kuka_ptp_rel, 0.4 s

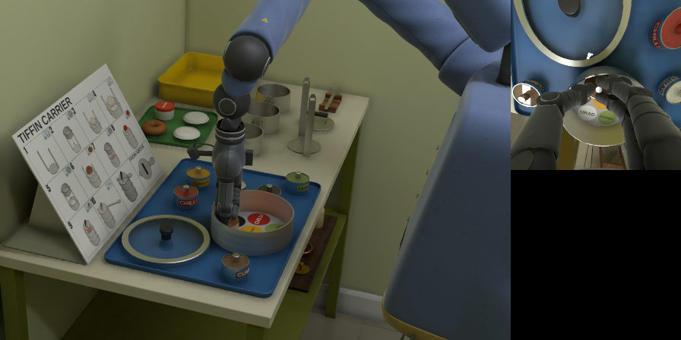R joints 117 13 -109 122 -66 16 -100, 562 70 65, 0 0 -100, 46 -89 0, 0, tips 0 -12 176, 15 9 178, -15 10 178. Torso joints 556. Camera -228 1413 1011, 42 -77 -47, -86 -50 6

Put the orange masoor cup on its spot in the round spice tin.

GRIP(15.9)
SET_thumb({thumb_x 0.0, thumb_y -7.1, thumb_z 0.7})
SET_index({index_x 0.0, index_y 7.9, index_z -0.1})
SET_middle({middle_x 0.0, middle_y 7.7, middle_z -0.2})
